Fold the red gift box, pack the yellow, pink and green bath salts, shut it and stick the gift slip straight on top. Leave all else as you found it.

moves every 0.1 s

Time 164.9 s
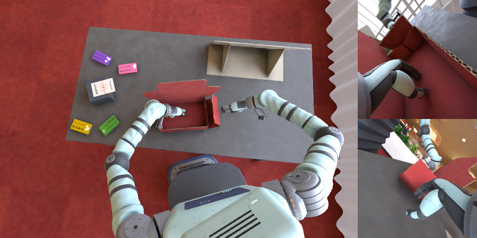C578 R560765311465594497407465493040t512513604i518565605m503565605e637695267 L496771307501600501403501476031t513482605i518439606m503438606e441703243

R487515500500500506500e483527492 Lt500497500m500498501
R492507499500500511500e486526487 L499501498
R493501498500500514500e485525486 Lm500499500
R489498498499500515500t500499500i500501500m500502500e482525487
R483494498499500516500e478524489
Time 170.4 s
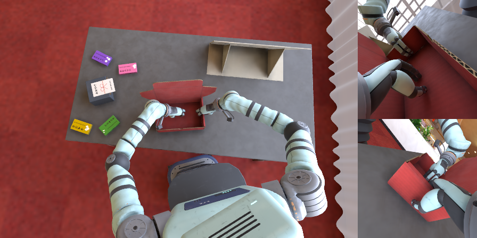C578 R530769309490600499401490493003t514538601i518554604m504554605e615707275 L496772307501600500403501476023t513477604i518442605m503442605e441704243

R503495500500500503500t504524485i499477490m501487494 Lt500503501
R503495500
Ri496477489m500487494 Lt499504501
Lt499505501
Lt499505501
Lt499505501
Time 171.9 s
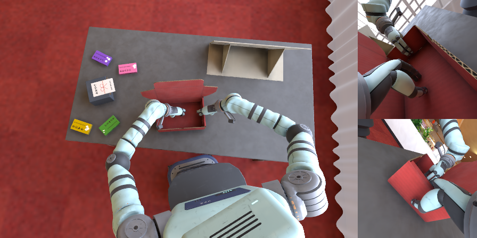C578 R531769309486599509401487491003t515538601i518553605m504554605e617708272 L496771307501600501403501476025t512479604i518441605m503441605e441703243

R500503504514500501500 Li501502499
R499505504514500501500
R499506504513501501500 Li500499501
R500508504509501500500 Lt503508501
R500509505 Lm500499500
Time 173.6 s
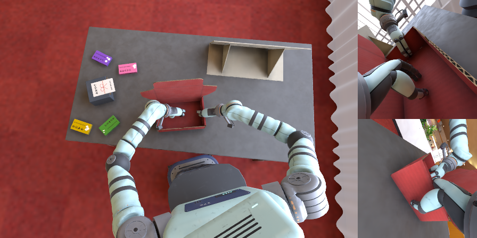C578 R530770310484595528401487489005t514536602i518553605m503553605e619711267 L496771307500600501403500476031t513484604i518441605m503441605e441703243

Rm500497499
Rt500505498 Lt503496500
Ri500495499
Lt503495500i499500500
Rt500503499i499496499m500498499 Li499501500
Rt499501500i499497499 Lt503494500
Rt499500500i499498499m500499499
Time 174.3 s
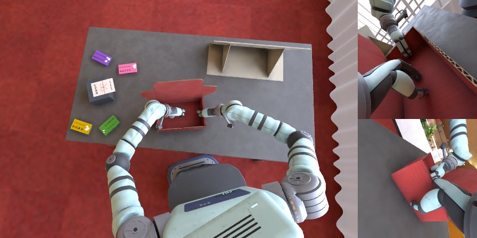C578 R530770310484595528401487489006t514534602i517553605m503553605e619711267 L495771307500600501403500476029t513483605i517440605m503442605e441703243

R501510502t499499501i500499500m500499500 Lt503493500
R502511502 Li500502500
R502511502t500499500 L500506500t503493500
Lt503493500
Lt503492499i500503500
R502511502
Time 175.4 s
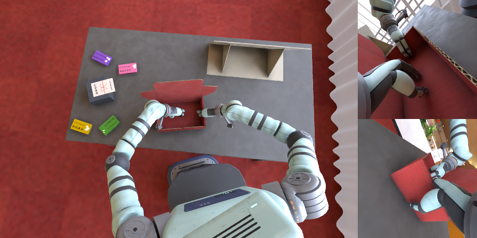C578 R530770311484595528402487489009t513532604i518553605m503553605e619711267 L495771307500600501403500476026t514480605i518442605m503442605e441703243

R502511502t499492500m500501500
Rt500493501i500501500
Lt500499500i500498500m500499500
Lt498504501
Lt497506501i500497500
Lt497508502i501497501m500498501
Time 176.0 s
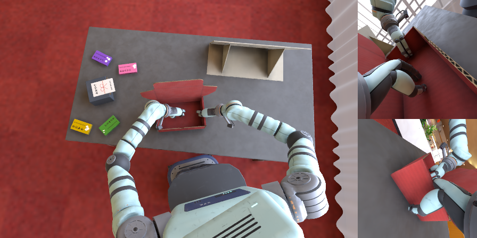C578 R530770311484595528401487489018t513524605i518554605m503554605e619711267 L496772307501600501403501476019t515474603i517443604m503442605e441704243

Lt497509502i501496501
Lt496510502
Lt496511501
Lt496512501i500496501m500498501
Lt496512501
Lt496511501i500496501
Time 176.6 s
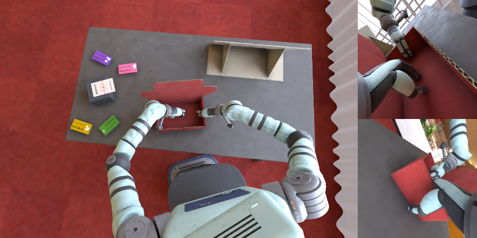C578 R530770311484595528401487489018t513524605i518554605m503554605e619711267 L496771307501600501403501476025t513479604i518442605m503442605e441704243

Lm501497501
Lt497509501
Rt500498500i500503500m500502500 Li500496501
R501507502501500498500t500493500i500507500m500507500 Lt498507501
R500503503500500497500
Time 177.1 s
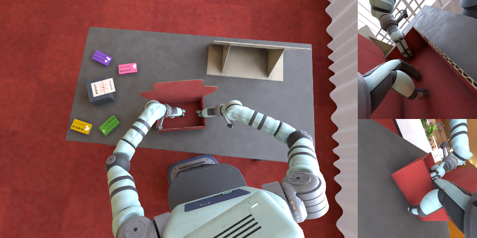C578 R531770311485595528401488489025t513521605i518558605m503558605e619711267 L496771307500600501403500476031t512484605i518441605m504440605e441704243

R499498503499501496500 Lt498504501i500496501
R499493503498501496500 Lt499502501m499499501
R498492502498501497500 Lt499501501
R498493501499501498500 Lt499499500
R499495500 Lt498498500m499500500
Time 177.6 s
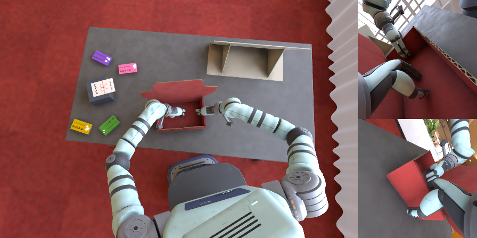C578 R530767312491596526401493491031t513517605i518561605m503561605e618710269 L496771307500600500403500476032t513485605i518441606m504440606e441703243

Lt498498500
Lt498497500
Lt498496500
Lt498495499i499498500
Lt498494499m500501500
R500500500 Lt498494499
Lt499493499m501501500
Lt499492499i500499500
Lt499491499i500500499m501502500
Lt498491498m500502499
Lt498490498i500501500
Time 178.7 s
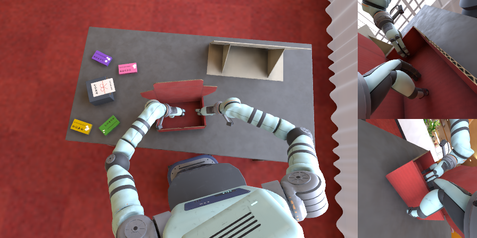C578 R530767311491596526401493491031t513517605i518561605m503561605e618709269 L495771307500600500403500476032t513484605i517439605m504440605e441703243

R501489497496500498500t500498500i500502500m500502500 L499494498t498496499i500495501m500495500
R501469493490500495500 L497471495t498504499i500489500m500487500
R502456490487503495500t500495500i500505500m500505500 L494450493500499499500t500517501i500484500m500483501
R505457490488509496500t500490500i500509500m500509500 L492445490500496499500t501523501i500483500m500482500
R510464492491516498500t500486500i500514500m500514500 L488452487500490500500t502519500i500487500m500486500
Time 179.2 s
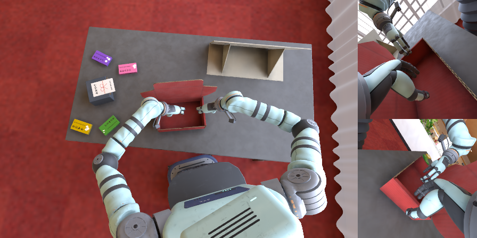C578 R532752308498599510400499498041t513513605i518566605m503566605e622701276 L493755305500600500404500473056t511493605i517424606m503425606e430696242

R515471495495522500500t500483500i500517500m500517500 L483464484500483500500
R517476497497525501500 L480473483500477499500
R517478498498526501500 L478479482499473499500t500502500
R517478498498526501500 L476481481499472500500
R517478498498526500500 L476482481500472500500
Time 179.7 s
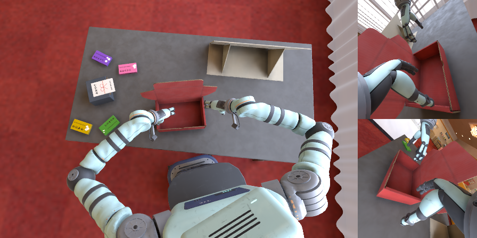C578 R541738307500600504410498543074t513496605i518583605m503583605e631697271 L482740296500600500424500435075t513504604i517417605m503417605e414688229

R518478498498526500500 L476481482500472500500
R518478498499526501500 L476481482499471500500
R517478498499526501500 L477482482499471500500
R517478498498526501500 L477482482500472500500
R514483498498521500500 L478483483500473500500
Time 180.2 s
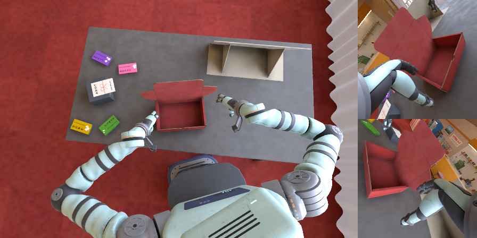C578 R551727306500600501442499581075t513496605i518583605m503583605e636694269 L469730286500600501469500405075t512504605i517417605m503417605e405684215

R507491499500511500500 L481486485499476500500
L485488488499481500500
R500499499 L490491492500487500500
L494494495500492500500
L497497497
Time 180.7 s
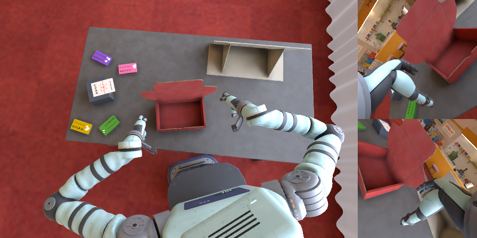C578 R553725306500600501450499586075t513496605i518583605m503583605e636693269 L461725281500600500500500400075t512504605i517417605m503417605e403681210

hold
hold
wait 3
R501499498
hold
R500498498499500500500
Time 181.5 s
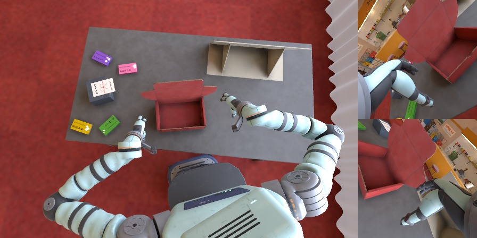C578 R553725305500600500450500586075t513496605i518583605m503583605e637693269 L461725280500600500500500400075t512504605i517417605m503417605e403680210

R500498499
hold
L489504502500495500500t500501500i500499500m500499500
L466514508500486500500
L448522513500479500500
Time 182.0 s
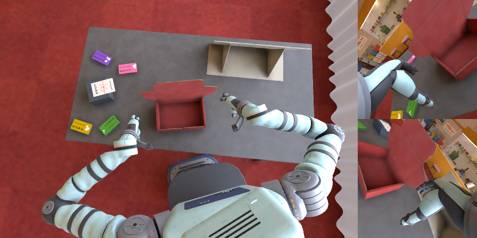C578 R553724306500600500450500586075t513496605i518583605m503583605e636693269 L451729283500600500514500401077t512505605i518416605m503416605e402680207

L442524515500477500500
R500499499 L441525515500477500500
L442525515501477501500
L446526514501478501500
L451529513500480501500
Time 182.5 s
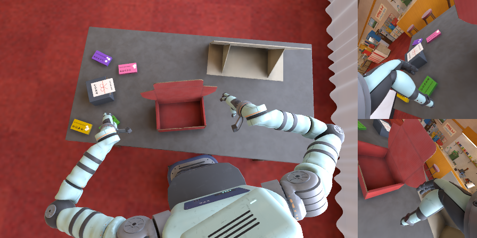C578 R553725306500600500450500586075t513496605i518583605m503583605e636693269 L420744291501600500554499416077t512505605i518416605m503416605e403684204

L459531511500483501500
L469531508501487501500
L479526505501491501500
L487519503501494501500
L493512501
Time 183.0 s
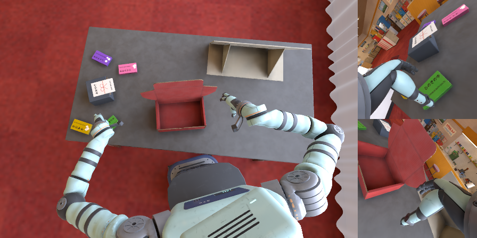C578 R553725306500600500450500586075t513496605i518583605m503583605e636693269 L406759295500600500569500427077t512505605i518416605m503416605e407692207

L497505500500499500500
hold
hold
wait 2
L501513497t500498500i500502500m500502500
L502527496500499500500t500497501m500501500
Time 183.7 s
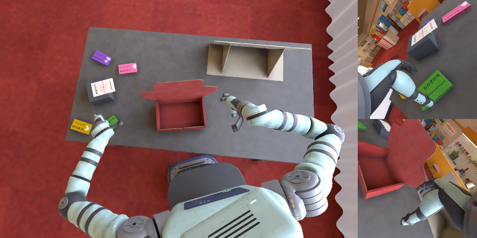C578 R553725306500600500450500586075t513496605i518583605m503583605e636693269 L406762295500600500569500428076t512505605i517416605m503416605e409694208

L501528497t500493501i500504501m500502500
L501522498t500496500i500503500m500504500
L501511498t500498499i500504500m500505500
L501502499t500500499i500502499m500505500
Lt500498499i500503499m500505500
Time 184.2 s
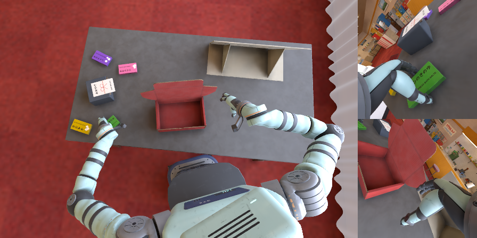C578 R553725306500600500450500586075t513496605i518583605m503583605e636693269 L406772294501600500570499428066t513500605i517422606m503421605e412699209

Lt500496500i500504500m500505500
Lt500495500i500505500m500505500
Lt500495500i500506500m500505500
Lt500496500m500505500
Lt500496500i500505500m500505500
Lt500498500i500501500m500501500
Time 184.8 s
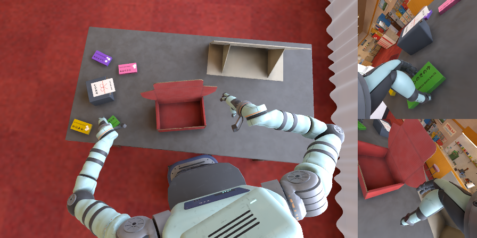C578 R553725306500600500450500586075t513496605i518583605m503583605e636693269 L406772294500600500570500428054t513495605i517429605m504429605e412699209

Lt500493500i500504500m500501500
Lt500488500i500506500m500502500
L500495499t500486499i500508499m500503499
L500477499i500509499m500505499e491488498
L501459499e485479496
L503453500500502500500t501488499i500509500
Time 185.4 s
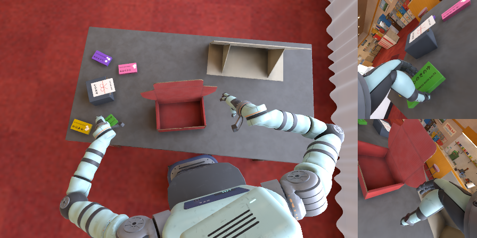C578 R552725306500600500450500586075t513496605i518583605m503583605e637693269 L406761294500600500569500428051t512493604i518430605m504429605e408694208

L507456500500505500500
L514466501500510500500
L521477502500516500500
L528487503500522500500
L534494504500526500500
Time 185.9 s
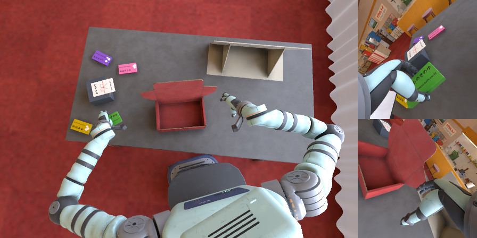C578 R553725306500600500450500586075t513496605i518583605m503583605e637693269 L417748296500600500546500411051t513493604i518430605m504429605e404686206

L535496504500527500500
L535497504500527500500
L536497504500527499500
L536497504500527499500
L536497504500528500500
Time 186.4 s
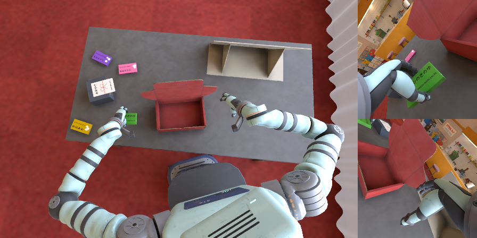C578 R553725306500600500450500586075t513496605i518583605m503583605e636693270 L436747298499600500496500400051t513493604i518430605m504429605e404685210

L536498504500528500500
L536498504500527499500
L535497504500527499500
L535497505500527499500
L536497504500527499500
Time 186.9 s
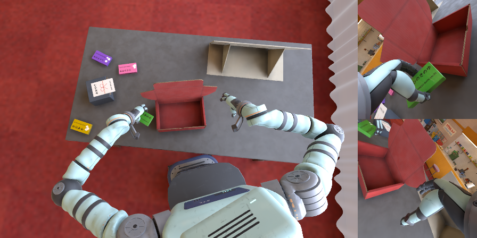C578 R553725306500600500450500586075t513496605i518583605m503583605e637693270 L456747301500600500447500415051t513493604i518430605m504429605e407683220

L536497504500528500500
L535497504500528500500
L535496504500527500500
L535497504500527500500
L535497503500527500500
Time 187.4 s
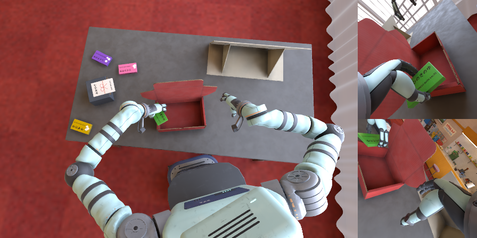C578 R553725306500600500450500586075t513496605i518583605m503583605e637693269 L475746304500600500411500454051t513493604i518430605m504429605e415684234

L534497503500526500500
L530497503500523500500
L526497503500520500500
L519497502501514499500
L512497500501509499500
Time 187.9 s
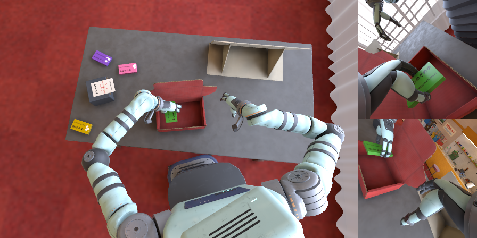C578 R553725306500600500450500586075t513496605i518583605m503583605e637693269 L489746306500600500401500489051t513493604i518430605m504429605e427687246

L506498499500505500500
hold
hold
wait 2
Lt502487499
L499498498
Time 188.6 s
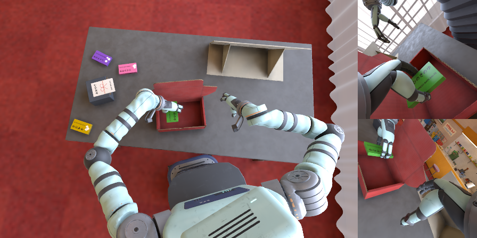C578 R553725306500600500450500586075t513496605i518583605m503583605e637693269 L490745306500600500400500492051t513493604i518430605m504429605e428687247

hold
hold
hold
L500507499
L500518499
L500529499
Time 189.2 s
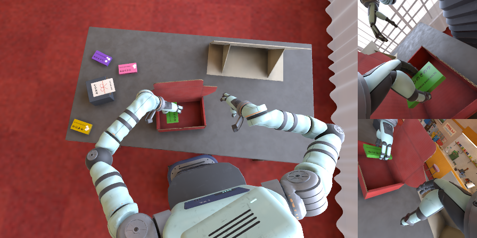C578 R553725306500600500450500586075t513496605i518583605m503583605e637693269 L490750306500600500400500492051t514493605i518430605m504429605e430689247

L499536499e515517499
L500537499e516517499
L500533499e516516499
L500525498
L500516499t500490500i500506500m500503500
